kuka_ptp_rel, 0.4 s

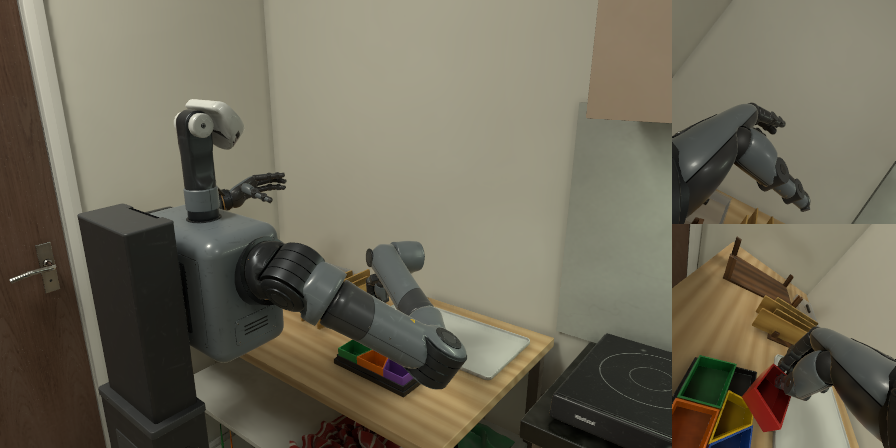R joints 30 51 -38 122 68 -64 -11, 502 -68 122, 2 5 -100, 37 93 5, 0, tips 17 41 123, 24 54 124, 6 52 124, -14 43 56. L joints -1 22 35 132 81 -54 42, 521 341 388, 49 -87 -8, -84 -44 -32, 96, tips 17 13 122, 29 -106 123, 6 -107 125, -18 -107 121. Torso joints 659. Base. Camera -517 -899 795, 69 66 -31, 68 -73 -3

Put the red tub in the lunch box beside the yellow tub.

R: PTP_REL {A1 3.83, A2 -3.17, A3 -2.68, A4 -3.10, A5 9.63, A6 -3.21, A7 -15.08}
